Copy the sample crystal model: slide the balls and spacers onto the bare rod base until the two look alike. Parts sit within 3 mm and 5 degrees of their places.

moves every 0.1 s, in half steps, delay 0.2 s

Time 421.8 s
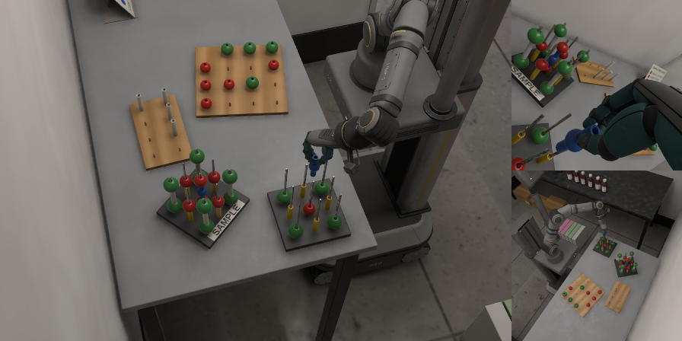C557 R535810453495600500414495551006t513529604i518548605m503547605e587755516

hold
Rt500507498
hold
hold
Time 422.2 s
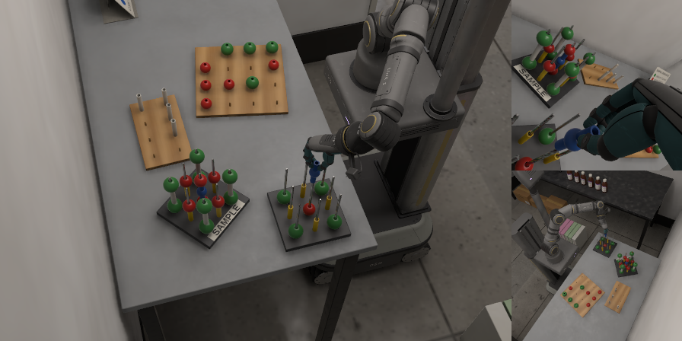C557 R535810452494600499414496550007t513529604i517548605m503547606e587755516

hold
R497498503
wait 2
R497498503503500497500
R499500503506500493500
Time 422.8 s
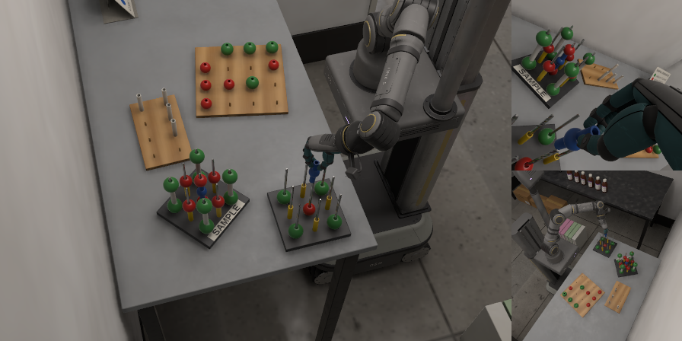C557 R535810453494600499414496550007t513529604i517548605m503547606e587755516

R496500501509500490500
R496502501509500490500
R496506501
R499512503
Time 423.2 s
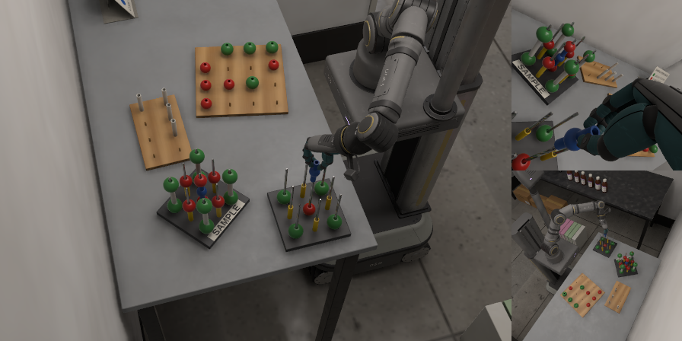C557 R535810453500600504413498550007t513529604i517548605m503547606e586756514

R499518503
R499522503
R498530501
R498540501
